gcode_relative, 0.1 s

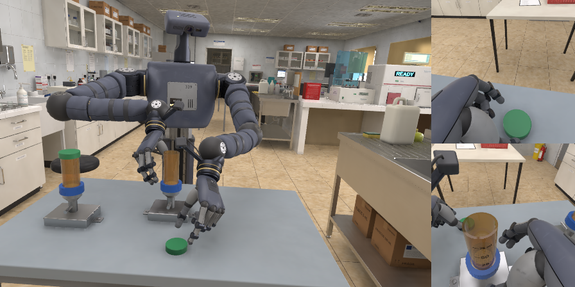R 566 -79 112, 34 39 -86, 75 -66 0, 66, tips 15 6 124, 24 87 126, 6 87 125, -10 40 62, -21 39 57. L 753 -26 43, 17 -50 -85, -95 -32 -1, 39, tips 15 -10 125, 15 -84 126, 6 -43 74, -10 -40 66, -22 -39 60. Base. Camera 1373 -81 408, -95 18 -24, 17 98 5

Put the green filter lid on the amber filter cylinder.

T1 G91 G1 X-15.5 Y-3.1 Z3.9 A0.0 B0.2 C0.3 S69.5
T1 M100 (ring) 0.0 -0.1 1.2
T1 M100 (little) -0.2 0.2 1.3
T2 G91 G1 X0.1 Y-0.3 Z-0.1 A0.0 B0.0 C0.0 S39.2
